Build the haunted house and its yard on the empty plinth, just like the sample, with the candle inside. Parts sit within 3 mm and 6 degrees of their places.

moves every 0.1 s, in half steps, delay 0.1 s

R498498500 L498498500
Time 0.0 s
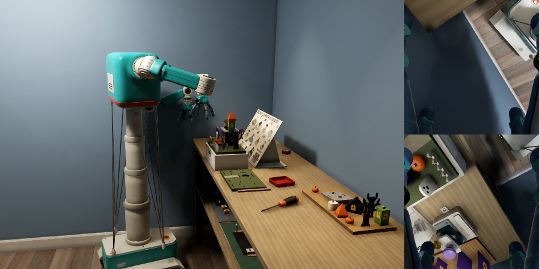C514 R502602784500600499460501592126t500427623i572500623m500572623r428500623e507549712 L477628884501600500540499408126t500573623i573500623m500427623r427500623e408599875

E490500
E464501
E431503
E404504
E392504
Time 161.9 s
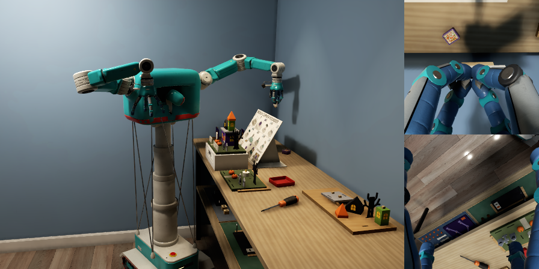C514 R439577668500600500594500534126t500427623i572500623m500572623r428500623e369541665 L617584815500600500418500557004t500508623i508500623m500491622r491500623e565526866

L434488390
L428492393
L421492396e534542448
L415492401
L408490407
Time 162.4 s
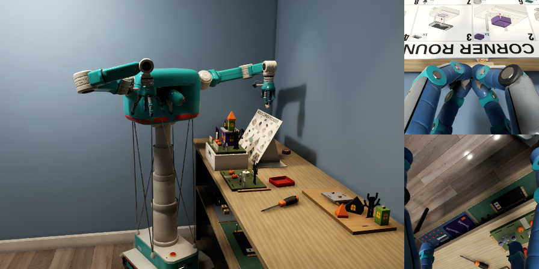C514 R439577668500600500594500534126t500427623i572500623m500572623r428500623e369541665 L598582785500600500418500558004t500508623i508500623m500491622r491500623e575540855

L406490409e527526425
L404490410e521508420
L404492410498500500500e514492411
L406492410e509490402
L410490409e504488398
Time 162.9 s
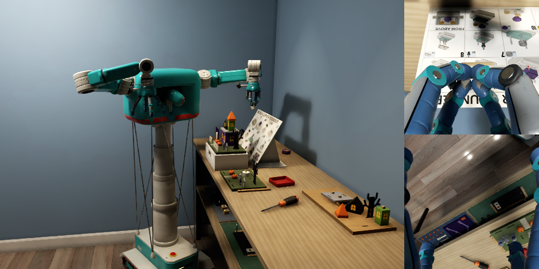C514 R439577668500600500594500534126t500427623i572500623m500572623r428500623e369541665 L572580760501600500418500558004t500508623i508500623m500491622r491500623e581544833

L418496408e496480397
L428510411e489494400
L436536414
L443564417
L449578416
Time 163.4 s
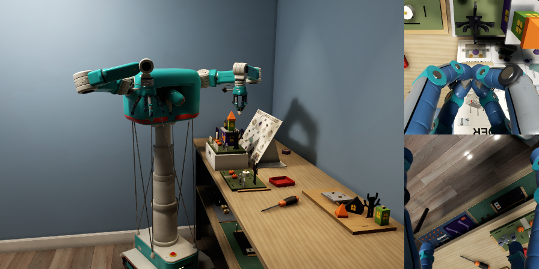C514 R439577668500600500594500534126t500427623i572500623m500572623r428500623e369541665 L552585736500600500418500558004t500508623i508500623m500491622r491500623e580543804

L451582416
L451584416
L451584416498500500500
L455580420
L460574427
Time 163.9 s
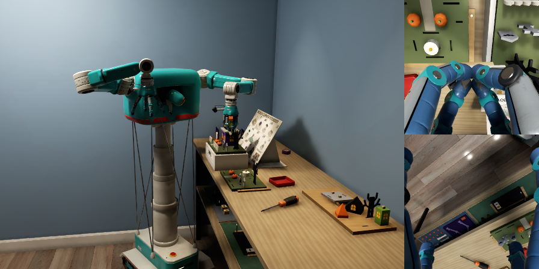C514 R439577668500600500594500534126t500427623i572500623m500572623r428500623e369541665 L538608712500600501418499557004t500508623i508500623m500491622r491500623e569556781

L468558444
L476538461
L488518481
L496504496
hold
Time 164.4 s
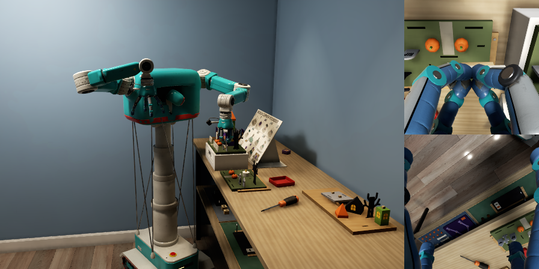C514 R439577668500600500594500534126t500427623i572500623m500572623r428500623e369541665 L532620701500600500418500557004t500508623i508500623m500491622r491500623e558564769

hold
Li487501492m499513493r514501492
Lt500490494i487501492m499513493r514501492
Li487501492m499513493r514501492
L500494502i487501492m499513492r514501492
Li487501493m499513493r514501492
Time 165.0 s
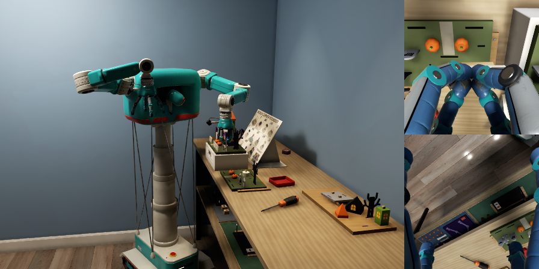C514 R439577668500600500594500534126t500427623i572500623m500572623r428500623e369541665 L532620701500600500418500557004t500508622i508500622m500491623r491500623e558564769

Li487501493m499513493r514501492
Li487501492m499513493r514501492
L498498502i487501492m499513493r514501492
Li487501492m499513493r514501492e500492498
Li487501492m499513492r514501492e504468498
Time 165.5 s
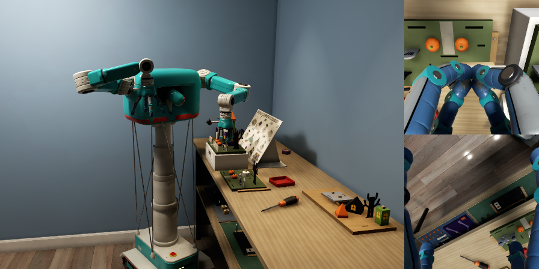C514 R439577668500600500594500534126t500427623i572500623m500572623r428500623e369541665 L532620701500600500418500557004t500508622i508500623m500491623r491500623e558564769

Li487501492m499513492r514501492e503446492
Li487501492m499513492r514501492e499438490
Li487501492m499513493r514501492e495438489
L500496502i487501492m499513493r514501492e493442489
Re498496502 Li487501492m499513493r514501492e487444488
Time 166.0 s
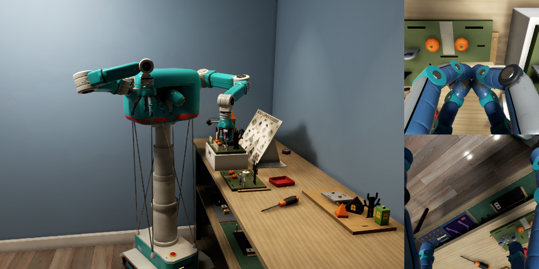C514 R439577668500600500594500534126t500427623i572500623m500572623r428500623e369541665 L532620701500600500418500557004t500508622i508500622m500491622r491500623e558550767

Li487501493m499513493r514501492e481442488
Li487501493m499513493r514501492e477446487
L500494500i487501493m499513493r514501492e475446489
Li487502492m499513493r514502492e471454487
Li487502492m499513493r514502492e469458486
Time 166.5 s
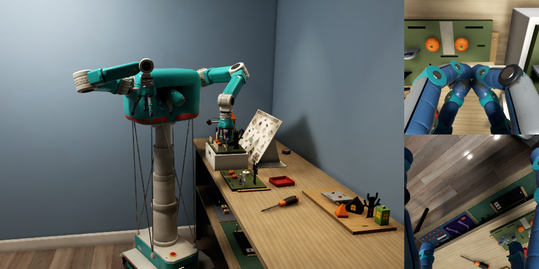C514 R439577668500600500594500534126t500427623i572500623m500572623r428500623e369540666 L532620701500600500418500557004t500508622i508500623m500491623r491500623e553535763

Li487502492m499513493r514502492
Li487502492m499513492r514502492
L500498502i487502492m499513492r514502492
Li487502492m499513492r514502492
Li487502492m499513493r514502492
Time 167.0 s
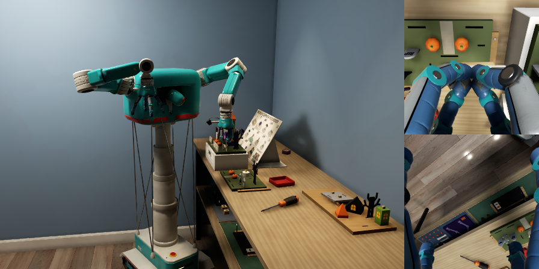C514 R439577668500600500594500534126t500427623i572500623m500572623r428500623e369540666 L532620701500600500418500557004t500508622i508500623m500491622r491500623e549530762

L498502502i487502492m499513493r514502492
L498522502i487502493m499513493r514502492
L500548502i487502493m499513493r514502492
L500572502i487502493m499513493r514502492
L500586500i487502492m499513493r514502492e488556484
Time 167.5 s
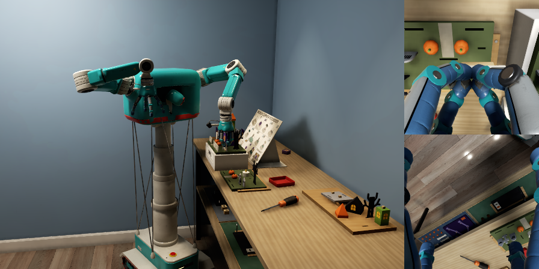C514 R439577668500600500594500534126t500427623i572500623m500572623r428500623e369540666 L532625701500600500418500557004t500508622i508500623m500491623r491500623e549534761

L498592502i487502492m499513493r514502492
L498580502498500498500i487502492m498513493r514502492
L498558502i487502492m498513492r514502492
L500534500i487502492m498513492r514502492
L500518502i487502492m498513492r514502492
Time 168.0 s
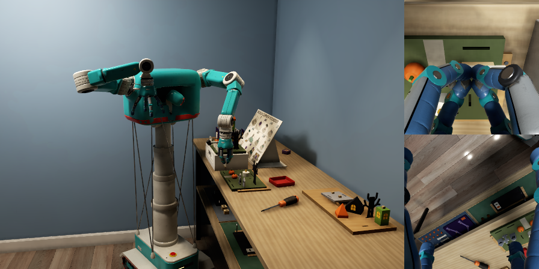C514 R439577668500600500594500534126t500427623i572500623m500572623r428500623e369540666 L532648701500600500418500557004t500508622i508500623m500491623r491500623e546550757

L500508502i487502492m498513493r514502492
Li487502493m498513493r514502492
L498498500i487502493m498513493r514502492
Li487502493m498513493r514502492
L498498502i487502492m498513493r514502492
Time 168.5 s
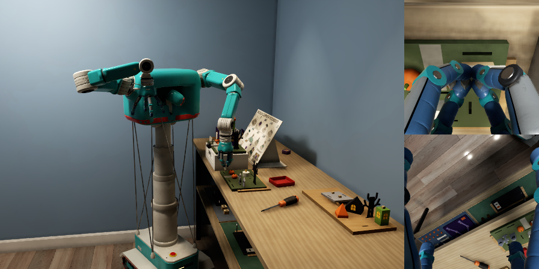C514 R439577668500600500594500534126t500427623i572500623m500572623r428500623e369540666 L532651700500600499418501557004t500508622i508500623m500491623r491500623e545553757

Li487502492m498513493r514502492
Li487502492m498513493r514502492
Li487502492m498513492r514502492
L498502502i487502492m498513492r514502492
L496506500i487502492m498513492r514502492
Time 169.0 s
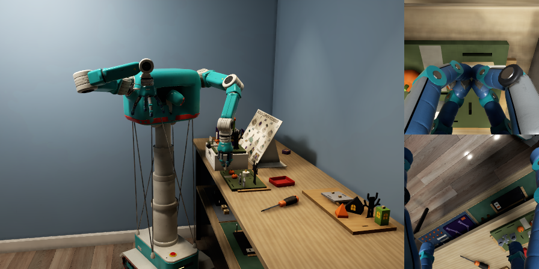C514 R439577668500600500594500534126t500427623i572500623m500572623r428500623e369540666 L532651701500600500418501557004t500508622i508500623m500491623r491500623e545553757

L494506499i487502492m498513493r514502492
L496506502502500498500i487502493m498513493r514502492
L498506502i487502493m498513493r514502492
L498506502i487502493m498513493r514502492
L498508502i487502492m498513493r514502492
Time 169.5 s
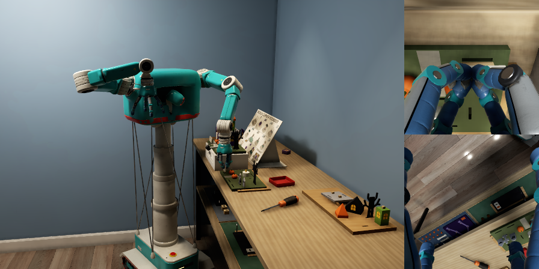C514 R439577668500600500594500534126t500427623i572500623m500572623r428500623e369540666 L531653700501600501418501557004t500508622i508500623m500491623r491500623e544555756

L500508502i487502492m498513493r514502492
L500508500i487502492m498513493r514502492
L500508500i487502492m498513492r514502492
L498506502i487502492m498513492r514502492
L500504502i487502493m498513493r514502492
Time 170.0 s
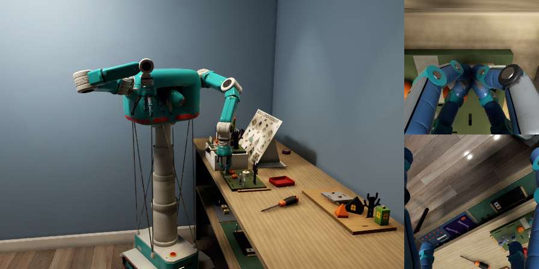C514 R439577668500600500594500534126t500427623i572500623m500572623r428500623e369540666 L531656700501600501418500557004t500508622i508500623m500491623r491500623e543558756

L500502502i487502493m498513493r514502492
Li487502492m498513493r514502492
Li487502492m498513493r514502492
Li487502492m498513493r514502492
Lt500494497i491501495m499509495r509501495
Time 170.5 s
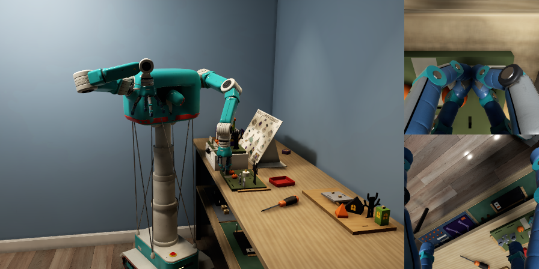C514 R439577668500600500594500534126t500427623i572500623m500572623r428500623e369540666 L531657700501600501418501557004t500508622i508500622m500491623r491500623e543558756

Lt500499499i498500499m500502499r502500499
Lt500501500i501500500m500499500r499500500
Lt500502500i502500500m500498500r498500500
Lt500503500i503500500m500497500r497500500
Lt500505500i506500500m500495500r495500500
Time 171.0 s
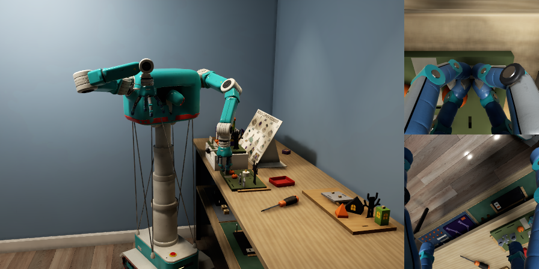C514 R439577668500600500594500534126t500427623i572500623m500572623r428500623e369540666 L531657700501600501418501557008t500510623i510500623m500489623r489500623e543558756

Lt500506500i507500500m500494500r494500500
Li505500500m500496500
Lr498500500
hold
L500490502
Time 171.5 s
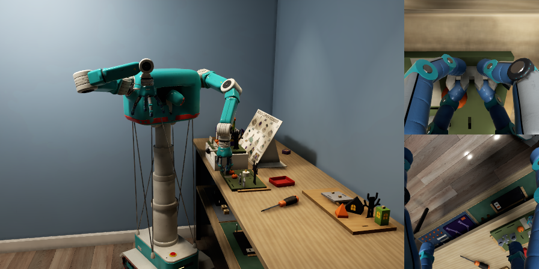C514 R439577668500600500594500534126t500427623i572500623m500572623r428500623e369540666 L531657700501600501418500557020t500517623i517500623m500484623r483500623e543559756

L500470502e504472500
L505448505t500503500i503500500m500497500r497500500e512452503
L518426516500502500500e529434513
L533410530e545420531
L546400540500504500500e551414544
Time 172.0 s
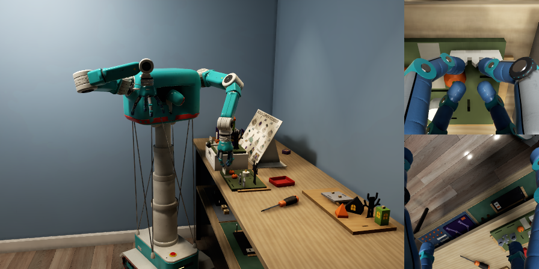C514 R439577668500600500594500534126t500427623i572500623m500572623r428500623e369540666 L533647702501600500418501558024t500519623i519500623m500482623r482500623e546549757

L553398546500504502500e552412556
L556398551500504502500
L556402553500506500500
L558402553500506500500
L562408556502506500500
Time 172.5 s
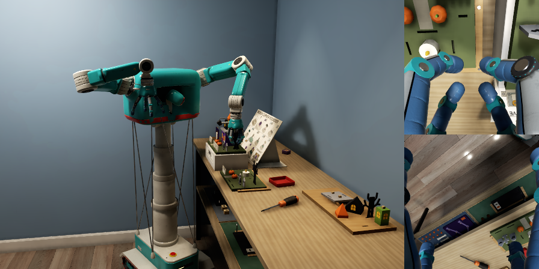C514 R439577668500600500594500534126t500427623i572500623m500572623r428500623e369540666 L548620714501600499421501561026t500520623i520500623m500481623r480500623e560526773

L569422564502506500500e533454582
L578436574500508500500e532464588
L583448580500510500500e532476592
L583454582502510500500e528486592
L581456584502510500500e524492591
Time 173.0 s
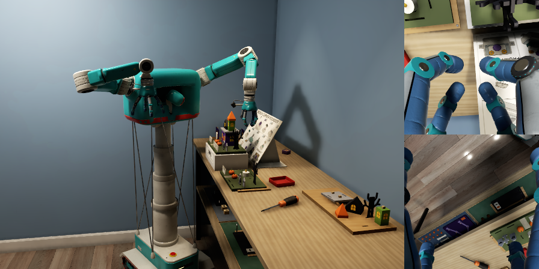C514 R439577668500600500594500534126t500427623i572500623m500572623r428500623e369540666 L568601732501600499426501567026t500520623i520500623m500481623r480500623e570515797

L579458586500510500500e517494593
L578462588500512500500e512498590
L578470592502512500500e508506586
L575482597502512500500e504512583
L571492599500514502500e503518581
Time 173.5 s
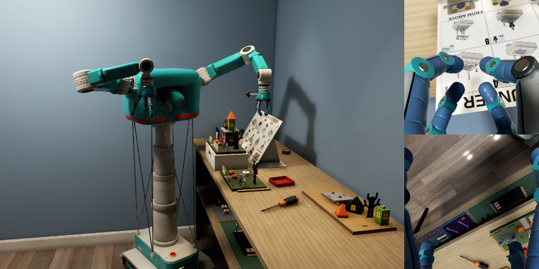C514 R439577668500600500594500534126t500427623i572500623m500572623r428500623e369540666 L590591755501600500433501574026t500520623i520500623m500481623r480500623e574514823

L561498598500516502500
L550500592500516500500
L534498570500512498500
L521496547500508500500
L509496523502504500500
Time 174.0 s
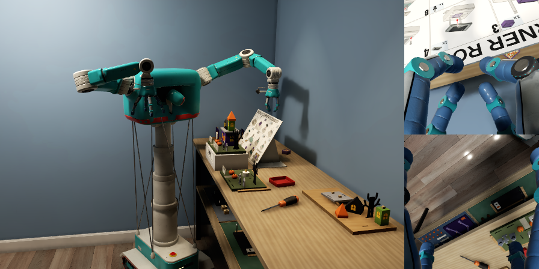C514 R439577669500600500594500534126t500427623i572500623m500572623r428500623e369540666 L606590780500600499443501582026t500520623i520500623m500481623r480500623e573519843

L501498506
hold
hold
hold
hold
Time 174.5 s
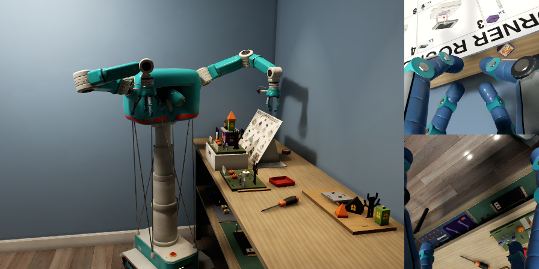C514 R439577668500600500594500534126t500427623i572500623m500572623r428500623e369540666 L607590782500600500445500583026t500520623i520500623m500481623r480500623e573519844

B501500506
B502500518
L500498502 B504500535
R502496502 L499498506 B505501550
B506503559
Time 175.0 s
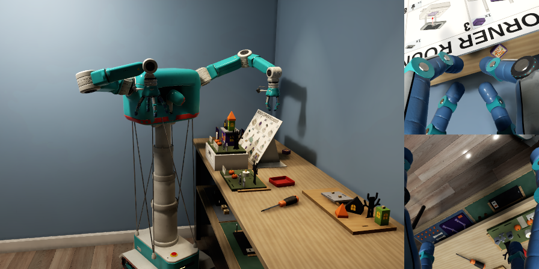C514 R445577667500600500592500538126t500427623i572500623m500572623r428500623e376540661 L607590790500600500441500580026t500520623i520500623m500481623r480500623e570519850

L502498502 B507504565
R500498500 B508506565
B508508559
B507510549
L501498498 B505512535
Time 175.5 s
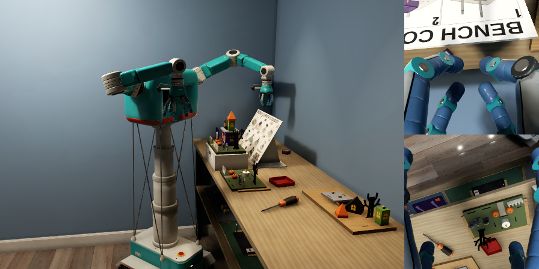C514 R477577667500600500580500560126t500427623i572500623m500572623r428500623e412540644 L603590827500600500422500563026t500520623i520500623m500481623r480500623e552519876

L499498497 B504514523
R496498500 B502515511
L498498499
R495496502
hold
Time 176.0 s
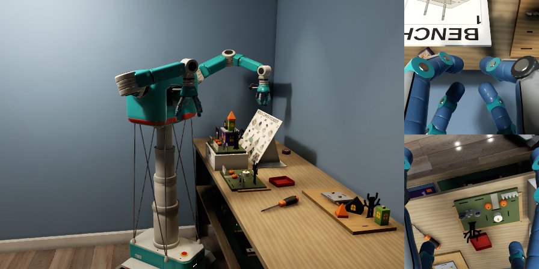C514 R487577668500600500575500566126t500427623i572500623m500572623r428500623e423540640 L601591837500600500418500557026t500520623i520500623m500481623r480500623e546519882

hold
hold
hold
L497496501
hold
